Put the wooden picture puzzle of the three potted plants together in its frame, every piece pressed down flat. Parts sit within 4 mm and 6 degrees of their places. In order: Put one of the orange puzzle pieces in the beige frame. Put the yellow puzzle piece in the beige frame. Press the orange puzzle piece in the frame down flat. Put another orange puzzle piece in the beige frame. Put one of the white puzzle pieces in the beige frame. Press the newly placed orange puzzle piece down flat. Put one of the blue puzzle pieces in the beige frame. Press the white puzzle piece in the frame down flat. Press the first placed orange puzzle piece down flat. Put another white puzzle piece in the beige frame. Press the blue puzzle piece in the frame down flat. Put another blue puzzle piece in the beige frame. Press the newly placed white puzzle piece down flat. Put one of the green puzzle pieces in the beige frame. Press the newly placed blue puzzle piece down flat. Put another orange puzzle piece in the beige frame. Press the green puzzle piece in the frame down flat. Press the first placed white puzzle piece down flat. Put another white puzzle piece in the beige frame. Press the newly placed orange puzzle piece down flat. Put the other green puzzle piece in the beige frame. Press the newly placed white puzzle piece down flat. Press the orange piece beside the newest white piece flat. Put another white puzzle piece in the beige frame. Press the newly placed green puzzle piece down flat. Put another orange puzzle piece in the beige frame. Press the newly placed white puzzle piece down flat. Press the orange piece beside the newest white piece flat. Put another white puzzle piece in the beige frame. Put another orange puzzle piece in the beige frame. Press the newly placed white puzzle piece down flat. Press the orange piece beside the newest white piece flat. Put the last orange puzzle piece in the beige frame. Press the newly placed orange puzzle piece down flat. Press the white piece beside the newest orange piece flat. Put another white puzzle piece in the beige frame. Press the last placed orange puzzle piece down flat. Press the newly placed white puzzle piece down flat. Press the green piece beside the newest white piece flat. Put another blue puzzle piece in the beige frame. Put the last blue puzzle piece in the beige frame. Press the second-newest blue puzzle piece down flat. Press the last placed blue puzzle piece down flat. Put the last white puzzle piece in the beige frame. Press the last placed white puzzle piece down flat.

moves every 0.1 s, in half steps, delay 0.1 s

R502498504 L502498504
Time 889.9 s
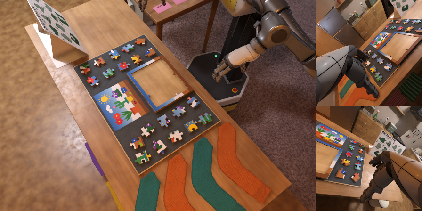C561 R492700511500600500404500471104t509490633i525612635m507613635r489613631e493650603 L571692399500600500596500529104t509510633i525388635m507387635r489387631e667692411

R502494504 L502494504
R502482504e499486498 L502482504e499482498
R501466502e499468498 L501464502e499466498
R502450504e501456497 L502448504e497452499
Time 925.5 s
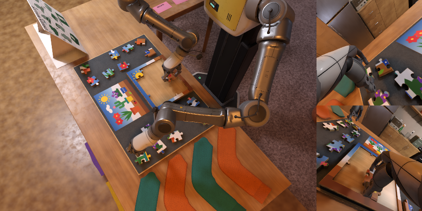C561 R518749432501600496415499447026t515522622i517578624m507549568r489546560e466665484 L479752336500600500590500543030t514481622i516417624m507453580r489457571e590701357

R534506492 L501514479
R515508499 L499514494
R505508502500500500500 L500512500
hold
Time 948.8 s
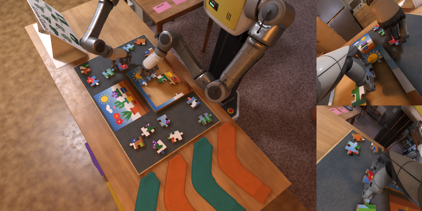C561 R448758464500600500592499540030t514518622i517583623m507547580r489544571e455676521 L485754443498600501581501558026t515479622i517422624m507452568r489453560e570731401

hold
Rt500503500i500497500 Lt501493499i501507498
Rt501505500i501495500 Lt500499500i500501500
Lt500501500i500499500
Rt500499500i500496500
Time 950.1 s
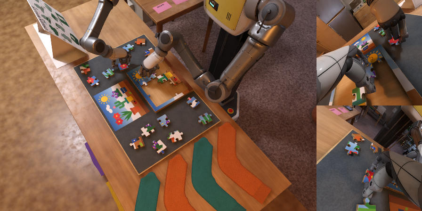C561 R448758464501600500592499540026t515521622i517578623m507547574r489544566e455675521 L486753444498600501581501558031t514482622i516417623m507453579r489456570e570731401

R502472499t500510498i501490497m500501497r500501498 L535500507m500500501
R504464500t501511498i502489497r500501498 L525508505499500498500
R504468500t501512497i502488496m500501498r500501498 L513512503
Rt501513497i502487496m500500498r500501498 L504512500e499498494
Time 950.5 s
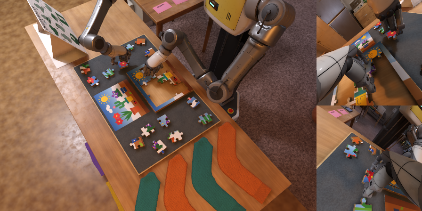C561 R448752464500600500592500540026t515521622i517578624m507548571r489545563e454673522 L491753445499600500581501558031t514482622i516417623m507453580r489456571e572733402

R502494499t501513497m500500498r500501498 L504508498
Rt501513497
Rt501513497 Li500500501
Rt501513497
hold
L502496499
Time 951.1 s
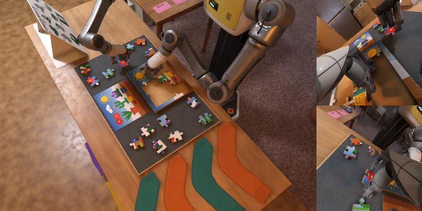C561 R448751464500600500592500540026t515521622i517578624m507548568r489546561e453672522 L492754445499600500581501558031t514482622i517417623m507453580r489456571e572733401

L502488499
L508482494500504500500
L521478483500512500500
R508492494 L538482465500526500500
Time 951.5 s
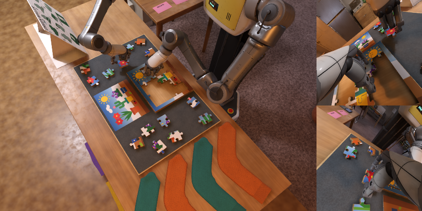C561 R447751464501600500592499540026t515521622i517578624m507548568r489546561e453672522 L492752444499600499582501557030t514482622i516417624m507453580r489456571e572732401

R518486482 L559490444500540500500e571476402
R535484462503498501500 L579498425500552500500e604460374
R553488440504496503500 L593500413502562499500e631438360
R568494421504494503500 L599500408502568499500e648412358
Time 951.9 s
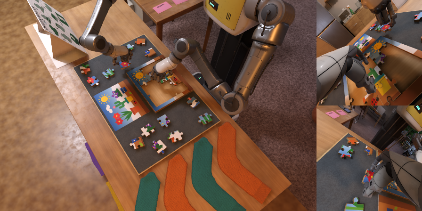C561 R452749458500600501591499540026t515521622i517578624m507548568r489546561e454671520 L504751432499600499595501530030t514482622i516417624m507453580r489456571e585728383

R576498410503494501500 L601498407502570499500e654384369
R580498406500494500500 L599498408502568499500e650360384
R582498405500492500500 L597498409502568499500e635336403
R582498405498492501500 L597498409502568499500
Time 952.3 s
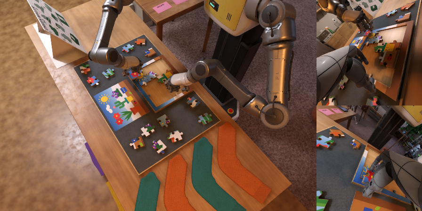C561 R467749440499600503590499544026t515521622i517578624m507548568r489546561e458673504 L524751413499600499598501482030t514482622i516417624m507453580r489456571e615707357

R580498406498494501500 L599498408504570498500
R577498412498494501500 L594498410504566498500
R570498420498494501500 L582496418504558498500
R563498428498494501500 L574496425502552499500
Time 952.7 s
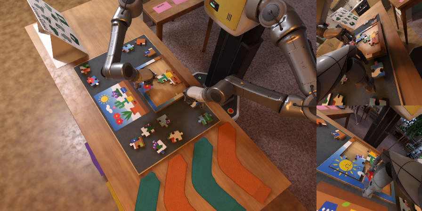C561 R483749421499600503587499549026t515521622i517578624m507548568r489546561e468675485 L544751395499600499579500439031t514482622i516417624m507453580r489456571e635670345

R555500436 L565500434502546499500
R550498444498496501500 L559504444502540499500
R538500459 L544508462501532497500
R526504476 L527514478501520497500
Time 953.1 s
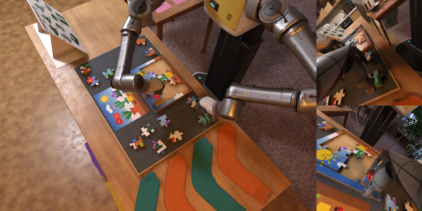C561 R494749407499600504586499552026t515521622i517578624m507548568r489546561e479677471 L557752382498600500557501418031t514482622i516417624m507453580r489456571e637649344

R512508492 L513516491501510497500
R504508500 L504514498
R499504503 L500506500499502498500
L501502502
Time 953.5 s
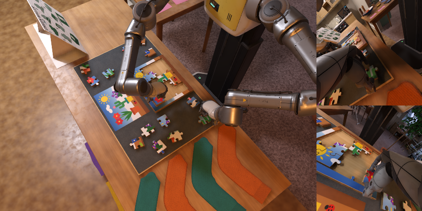C561 R496751405499600503586500552026t515521622i517578624m507548568r489546561e484678467 L559755380499600501551501414031t514482622i516417624m507453580r489456571e637649344

R502498504
hold
L500498504
R500498504
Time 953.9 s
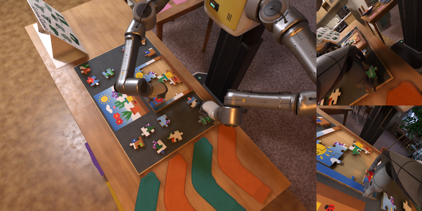C561 R496751405498600503586500552026t515521622i517578624m507548568r489546561e484678467 L559755380500600501551501414031t514482622i516417624m507453580r489456571e636650344

R498498505
R497498508
hold
R499498507
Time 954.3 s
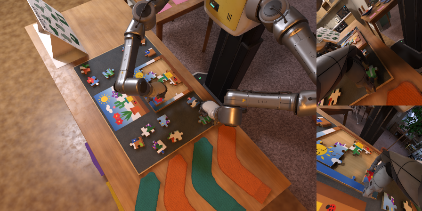C561 R496751405498600503586500552026t515521622i517578624m507548568r489546561e484678467 L559755380500600501550501414031t514482622i516417624m507453580r489456571e636650344

hold
hold
R505500502500498500500 L502506504
R507500501 L501512506
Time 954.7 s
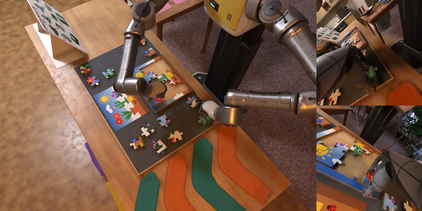C561 R495751405498600503586500552026t515521622i517578624m507548568r489546561e483678467 L559755380500600501551501414031t514482622i516417624m507453580r489456571e636650344

R505500502 L501514506
R502500504 L502510504
R500504504 L502506504
R502508504
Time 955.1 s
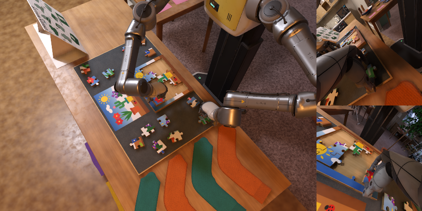C561 R496752405498600503585500552026t515521622i517578624m507548568r489546561e484678467 L559758380500600501550501414031t514482622i516417624m507453580r489456571e635652344

R502512504
R502512504
R502506504
hold
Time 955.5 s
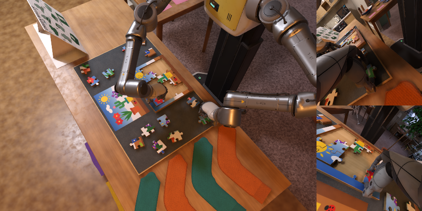C561 R496755405499600503585500552026t515521622i517578624m507548568r489546561e485680466 L559758380500600501550501414031t514482622i516417624m507453580r489456571e635652344

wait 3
L498498505
L496498506
hold
L500498504
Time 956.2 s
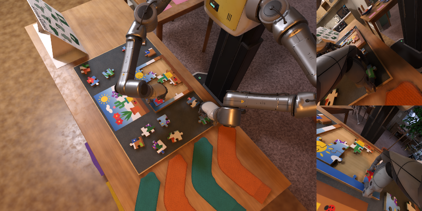C561 R496755405498600503585500552026t515521622i517578624m507548568r489546561e485680466 L559758381500600501550501414031t514482622i516417624m507453580r489456571e635652344

hold
hold
Rt502512498i501489497m500500499r500500499 Lt500499500
Rt501505499i500495499 Lt501496500i501504500
Rt500499500i501500500m500500501r500500501 Lt501495500
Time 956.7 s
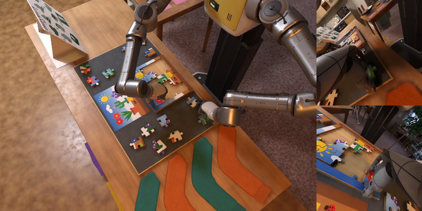C561 R496755405498600503585500552026t515521622i517578624m507548568r489546561e485680466 L559758381500600501550501414030t514482622i516417624m507453580r489456571e635652344

Ri501500500m500500501r500500501 Li500505500
Rt500498500i500501500 Lt500502500i500501499
Rt500498500i499503500m500500502r500499501 Lt500498499i501505498m500500499r500500499
Rt500498500i499504500m500499506r500498505 Lm500500497r500500497
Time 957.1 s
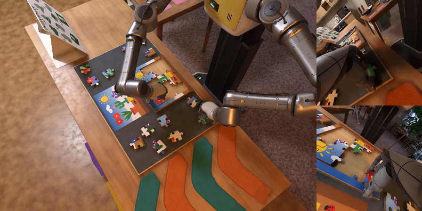C561 R496755405498600503585500552027t515520622i518579624m507548569r489546561e485680466 L559758381500600501550501414026t515479623i517421624m507453580r489456571e635652344

Rm500498508r500497507 Lt500495499i500505499
Rm500499507r500498507 Li500506499m500500497r500500497
R499492503m500500505r500500505 L502496504t500494499i500507499m500500497r500499497
R497486499r500500503 L501494502t500492499i501508499m500500497
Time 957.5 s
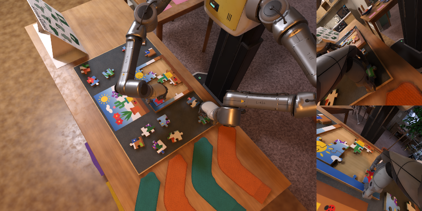C561 R496755405498600503585500552030t514519622i517582624m507546577r489543568e485680466 L559758381500600501550501414026t515480622i517422623m507453577r489456568e635652344

R487486488497500499500 L501488502t500491499i501509498m500500497r500499497
R479492477494500496500m500500501 L500480504t501490498i502510497m500500497
R481500480 L500470504t501489498i502511497r500499498
R491506491497500499500 L500464504t501488497i502512496m500499498r500499498
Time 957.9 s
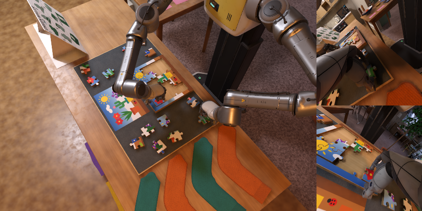C561 R494753402500600501585500552030t514519622i517583624m507547580r489543571e488679464 L559756381500600501551501414026t515479623i517422624m507453573r489455564e636651344

R497508499 L501472502t501487497m500499498
R499508503 L500484504t501487497i502513495m500499497r500500498
Lt501487497
R501502506 Lt501487497
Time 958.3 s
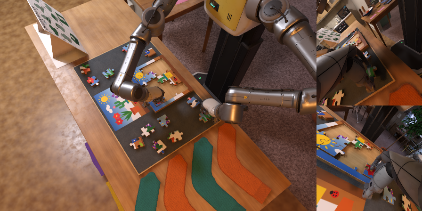C561 R492754400501600500585499552030t514519622i517583623m507547580r489543571e494681460 L559751381499600501551501414026t515479622i518422624m507452570r489454562e638648344

Lt501487497
Ri499500500 Lt501487497r500499499
Lt501487497m500500499
R501496506 Lt501487497
R501486506
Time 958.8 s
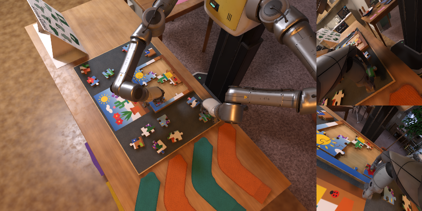C561 R492754400501600500585499552030t514519622i516583623m507547580r489543571e494681460 L559751381500600501551501414026t515479622i518423624m507452568r489453560e637648344

R500480518e464478518 L491494509500494500500
R499478534 L479486520502484499500
R496484563 L458486537501470497500
R495490588 L438492551501456497500
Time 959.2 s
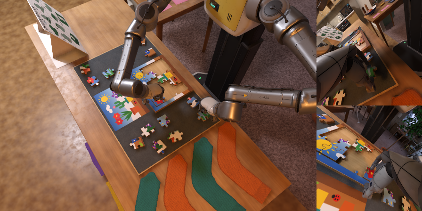C561 R492751404499600500585500552030t514519622i516583623m507547580r489543571e486677464 L556750383500600502557501418026t515479622i518423624m507452568r489453560e637648344

R493496606 L425498565502448499500
R492496614501502497500 L421498571504444503500e489616505
R491498616 L418498573502440504500
R494498622 L413498573500436504500
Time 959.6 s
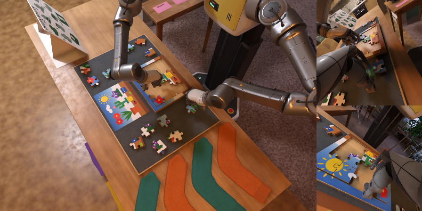C561 R490751424499600499586501552030t514519622i516583623m507547580r489543571e468673484 L541749395502600504582501443026t515479622i518423624m507452568r489453560e633661343

R492498627 L406498576498432505500
R490500632 L403498578497430504500
R489500631503502496500 L403498578497430504500
R489500631 L404498577497432504500
